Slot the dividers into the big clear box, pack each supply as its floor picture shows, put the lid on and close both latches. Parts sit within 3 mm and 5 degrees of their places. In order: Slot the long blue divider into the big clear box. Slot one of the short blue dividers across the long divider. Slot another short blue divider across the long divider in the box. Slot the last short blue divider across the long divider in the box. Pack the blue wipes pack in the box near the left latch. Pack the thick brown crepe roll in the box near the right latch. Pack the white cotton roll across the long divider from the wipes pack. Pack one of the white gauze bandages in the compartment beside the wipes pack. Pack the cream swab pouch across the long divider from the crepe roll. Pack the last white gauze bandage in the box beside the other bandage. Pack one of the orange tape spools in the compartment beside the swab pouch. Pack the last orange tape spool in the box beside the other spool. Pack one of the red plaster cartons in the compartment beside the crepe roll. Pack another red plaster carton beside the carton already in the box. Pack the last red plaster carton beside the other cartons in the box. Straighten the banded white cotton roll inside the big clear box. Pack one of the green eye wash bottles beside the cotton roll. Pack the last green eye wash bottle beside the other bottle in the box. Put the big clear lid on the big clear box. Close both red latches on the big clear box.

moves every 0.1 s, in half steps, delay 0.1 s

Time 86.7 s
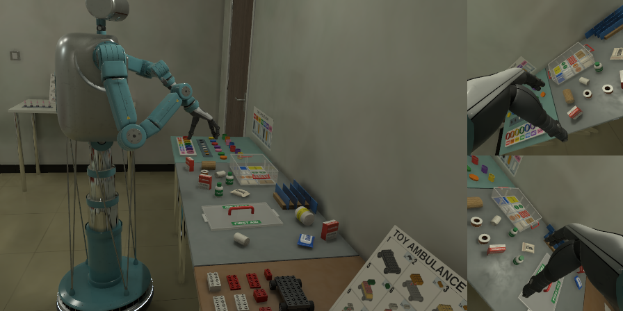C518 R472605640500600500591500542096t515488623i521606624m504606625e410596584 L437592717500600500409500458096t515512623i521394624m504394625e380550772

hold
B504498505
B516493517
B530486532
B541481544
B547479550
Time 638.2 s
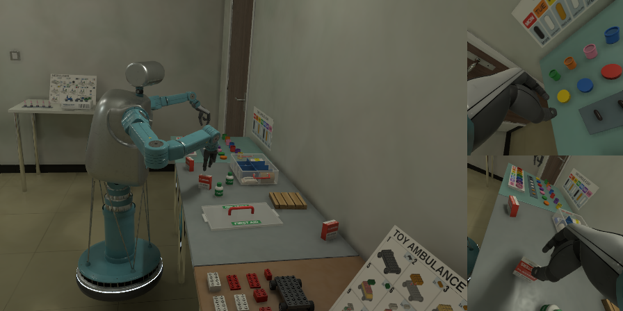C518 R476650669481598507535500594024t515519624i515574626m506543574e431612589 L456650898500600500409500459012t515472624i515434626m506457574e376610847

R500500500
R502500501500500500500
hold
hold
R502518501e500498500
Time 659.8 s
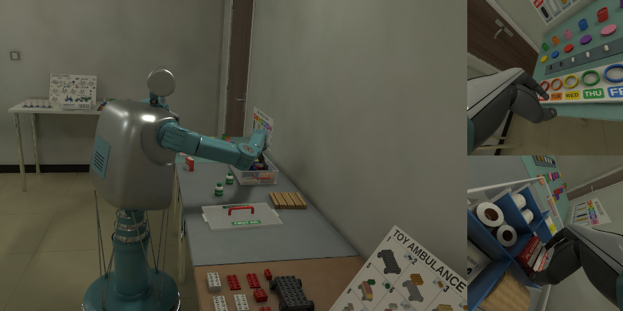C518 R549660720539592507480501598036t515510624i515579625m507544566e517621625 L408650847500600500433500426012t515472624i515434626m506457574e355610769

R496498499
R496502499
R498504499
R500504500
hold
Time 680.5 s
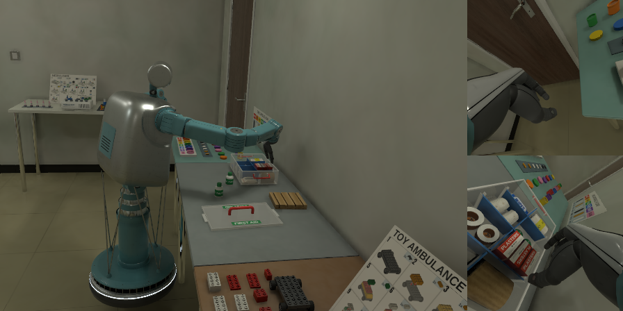C518 R557650721521598503480502598043t515507624i515586625m507544574e507607644 L394650911500600500433500426012t515472624i515434626m506457574e341610833

hold
hold
R496502511501516503500t500506500i500494500
R490502524503532503500t500512500i500488500
R488504530503538503500t500512500i500488500
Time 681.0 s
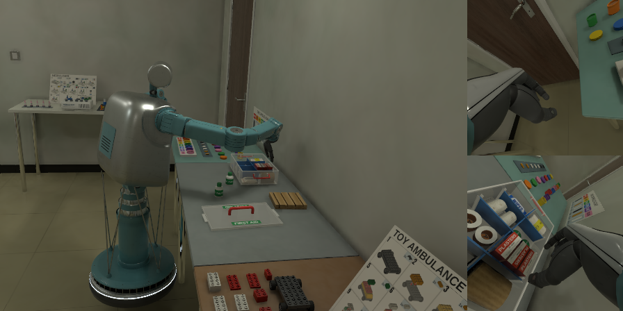C518 R556650722520598502488501599038t515510624i515583625m507544574e507607643 L394650911500600500433500426012t515472624i515434626m506457574e341610833

R489502528505538504500t500510500i500488500
R490502528504538506500t500509500
R490502528504538506500t500508500
R488502530504538506500t500498500
R488504530503538503500t501502499i501493499m500500499
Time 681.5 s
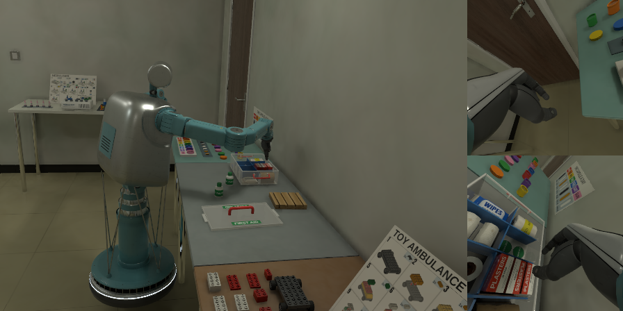C518 R553651730516599498523498597016t515525624i515569625m507544574e508607644 L394650911500600500433500426012t515472624i515434626m506457574e341610833

R488504530503538503500t500501500i500498500m499500500
R488504530504538506500t500504500i500498500e506496519
R489504528504538506500t500503501m500500501
R490502528505538504500t500502500i500497500
R489502528505538504500t500507498i501491498m500500498
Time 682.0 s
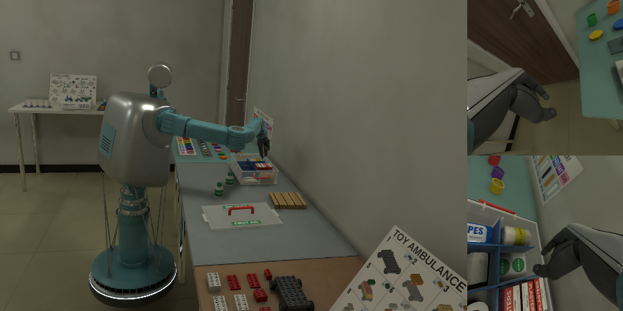C518 R550652737511599497555497584013t515527624i515566625m506543574e509607650 L394650911500600500433500426012t515472624i515434626m506457574e341610833

R489504528504538506500t500501500i500501500m499500500
R489504528503538505500m500500501
R490504528503538505500i499505501m500500501
R489502528503538503500
R489502528505538504500
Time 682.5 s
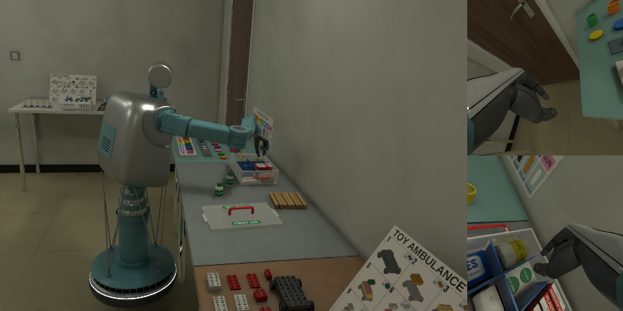C518 R547653745506600497580497560011t515528624i515565625m506544574e510609661 L394650911500600500433500426012t515472624i515434626m506457574e341610833

R489504528504538506500
R490504528503538505500
R489504526503536503500e496498549
R490502524503532503500e496496543
R495502515501520503500
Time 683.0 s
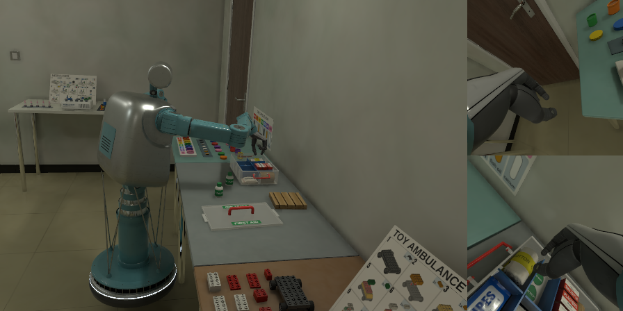C518 R543653753501600500596499526012t515528624i515566625m506544574e510609673 L394650911500600500433500426012t515472624i515434626m506457574e341610833

R498502506
hold
hold
R498520499
R498538499502500501500
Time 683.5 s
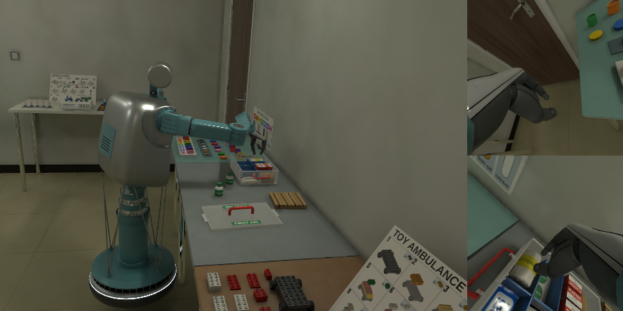C518 R543654753500600500597500523012t515528624i515566625m506544574e509610674 L394650911500600500433500426012t515472624i515434626m506457574e341610833

R499540497
R501528498
R500516500
hold
R500502500
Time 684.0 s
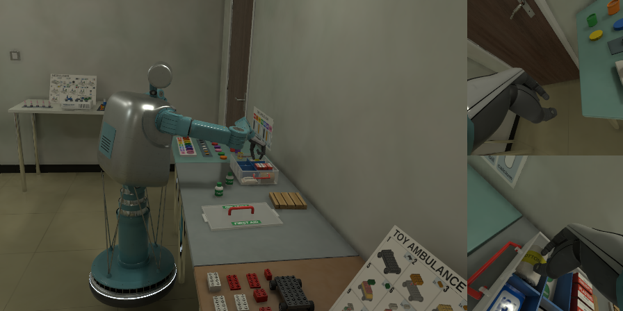C518 R543661753500600501597500523012t515528624i515565625m506544574e509613674 L394650911500600500433500426012t515472624i515434626m506457574e341610833

hold
hold
hold
hold
hold
Ri500501500
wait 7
R498500499
R496500501
R494502500
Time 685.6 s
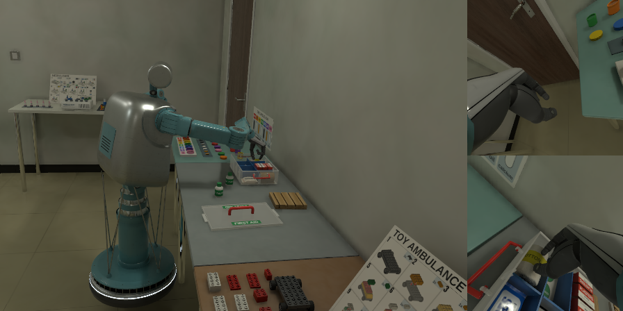C518 R542661753500600501597500523012t515528624i515566625m506544574e509613674 L394650911500600500433500426012t515472624i515434626m506457574e341610833

R494502498
hold
hold
hold
R499490502i500500501
R498478499
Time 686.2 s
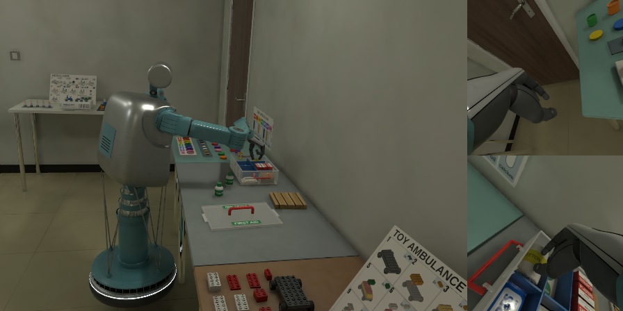C518 R542661753500600500597500523012t515528624i515567626m506544574e509613674 L394650911500600500433500426012t515472624i515434626m506457574e341610833

R498462499i500499500
R500454500
R499458502
R499468502
R500482500
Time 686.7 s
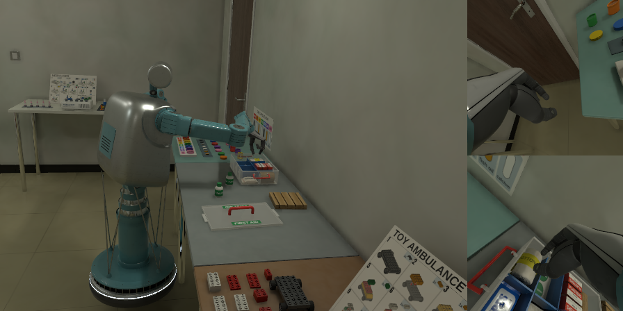C518 R541651753500600501597500523012t515528624i515566626m506543574e510609674 L394650911500600500433500426012t515472624i515434626m506457574e341610833

Re502490501
hold
hold
hold
hold
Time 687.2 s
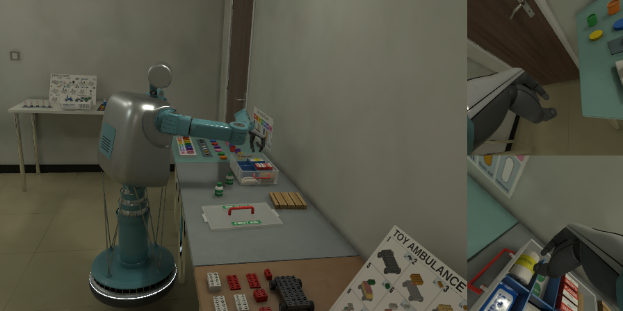C518 R541650753500600500597500523012t515528624i515566626m506543574e510608674 L394650911500600500433500426012t515472624i515434626m506457574e341610833

R506518502
R511536504
R509544503
R504542501
R500536500
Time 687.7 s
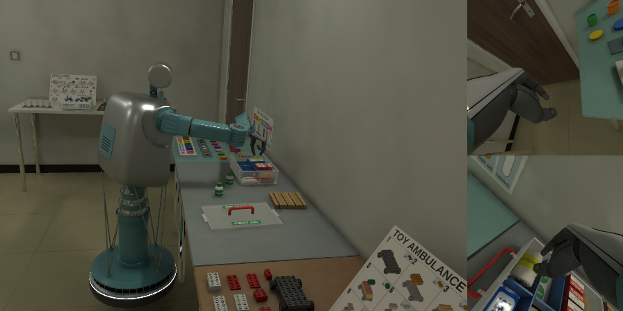C518 R543657754500600500597500523012t515528624i515566626m506543574e509612674 L394650911500600500433500426012t515472624i515434626m506457574e341610833

R500526500
R500514500
R498504499
R494502498498502499500
R491502497
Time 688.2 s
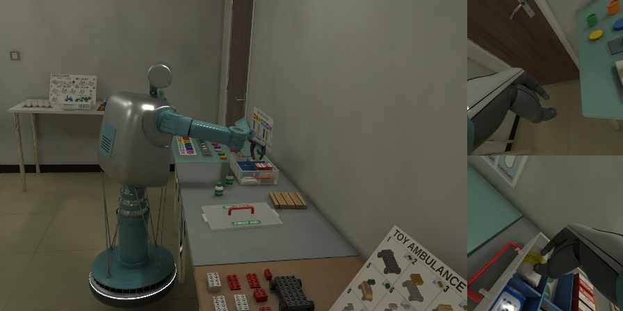C518 R543661753500600500597500523011t515528624i515565626m506543574e509614674 L394650911500600500433500426012t515472624i515434626m506457574e341610833

R488502498500502500500
R490500499
R494500500500502500500
hold
R498490499
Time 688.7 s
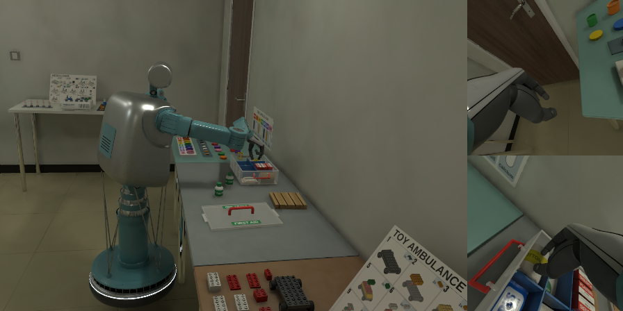C518 R541661753500600500598500521012t515528624i515566626m506543574e509614674 L394650911500600500433500426012t515472624i515434626m506457574e341610833

R500478500
R500462500i499500499e504476499
R500454500
R500458500
R500468500i500501501
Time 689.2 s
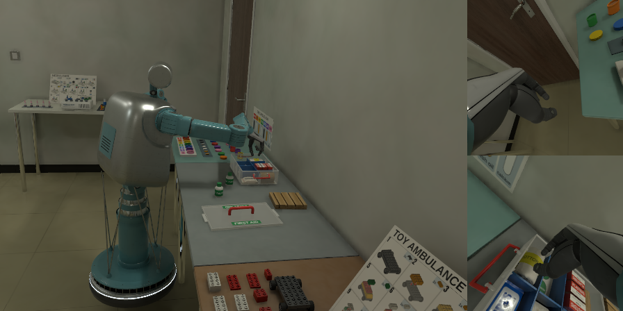C518 R540652753500600500598500521011t515528624i515565625m506543574e510609674 L394650911500600500433500426012t515472624i515434626m506457574e341610833

R500482500
hold
hold
hold
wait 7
R507514498
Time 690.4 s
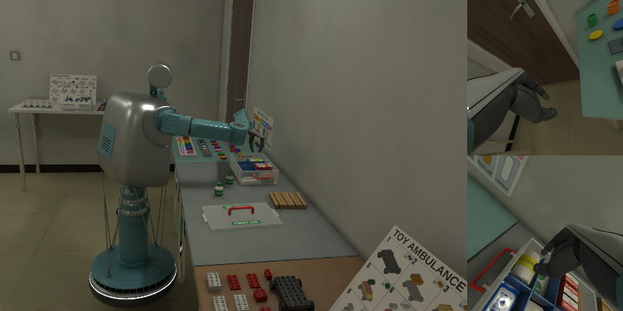C518 R540650753500600500598500521012t515528624i515566626m506543574e510608674 L394650911500600500433500426012t515472624i515434626m506457574e341610833

R512530496
R510542495
R503542499
R500534500
R499524502
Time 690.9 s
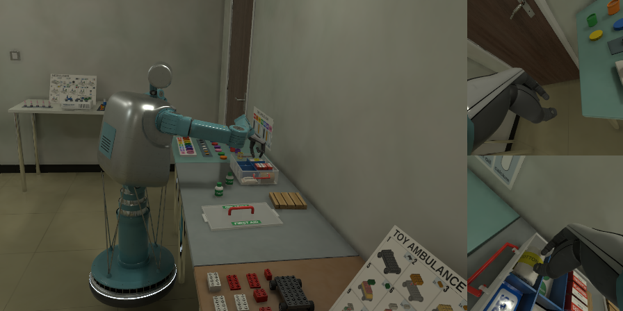C518 R542660753500600500598500521012t515528624i515566626m506543574e509613674 L394650911500600500433500426012t515472624i515434626m506457574e341610833

R499512504
R498504506
R499500508
R499500508
hold
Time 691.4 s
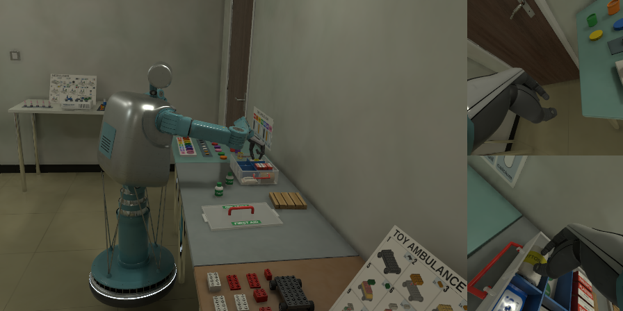C518 R542661754500600500598500521012t515528624i515566626m506543574e509614675 L394650911500600500433500426012t515472624i515434626m506457574e341610833

hold
R500492500
R500482500
R500468500
R500456500e504474499
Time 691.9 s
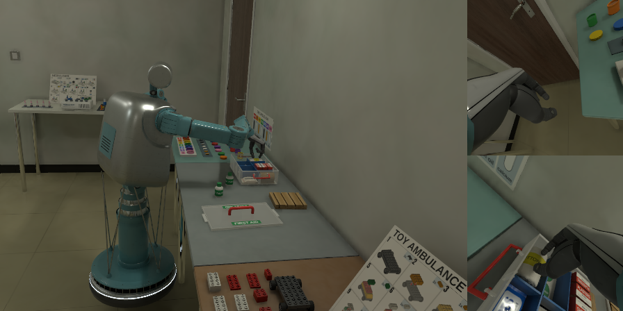C518 R542657754500600500598500521012t515528624i515566626m506543574e509612676 L394650911500600500433500426012t515472624i515434626m506457574e341610833

R500456500e503472497
R500466500
R500482500
R500494500
hold
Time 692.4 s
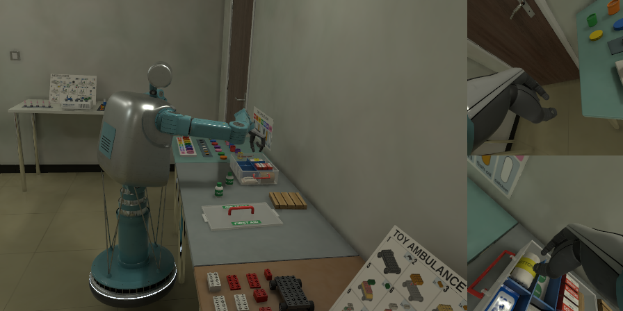C518 R542650754500600500598500521012t515528624i515566626m506543574e509608676 L394650911500600500433500426012t515472624i515434626m506457574e341610833

hold
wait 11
R497504489500502500500
R497510478
R498516474
R499522478
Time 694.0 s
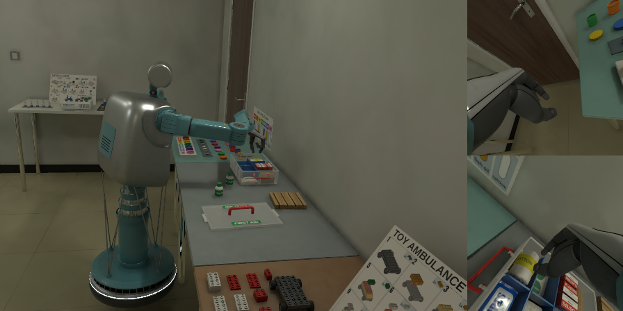C518 R541652750500600500598500520012t515528624i515566626m506543574e510609672 L394650911500600500433500426012t515472624i515434626m506457574e341610833

R500530487500502500500
R499536496
R500534500
R499530502
R500522500
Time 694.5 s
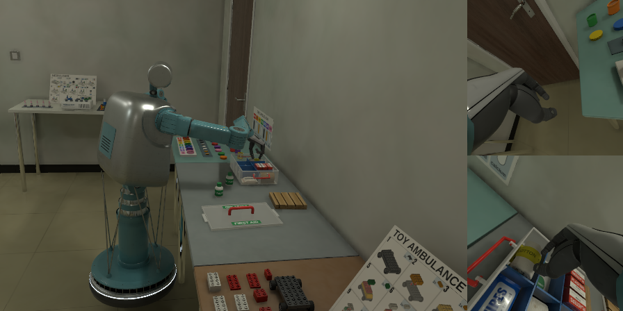C518 R541661749500600500598500519012t515528624i515566626m506543574e509613671 L394650911500600500433500426012t515472624i515434626m506457574e341610833

R500516500
R500510500
R498506499i500499499
R492502499500498500500
R487502500
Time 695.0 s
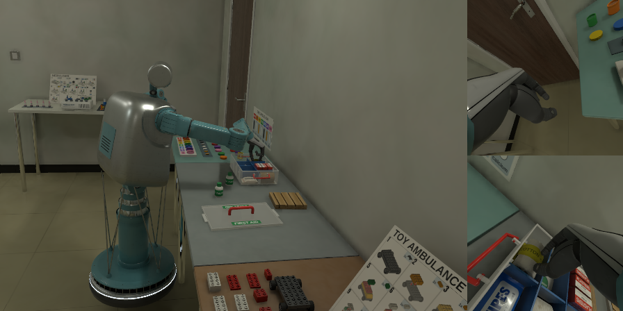C518 R540662749501600500598499520011t515528624i515565625m506543574e509614670 L394650911500600500433500426012t515472624i515434626m506457574e341610833

hold
hold
R508500503
R517500506
R523500508i500501501
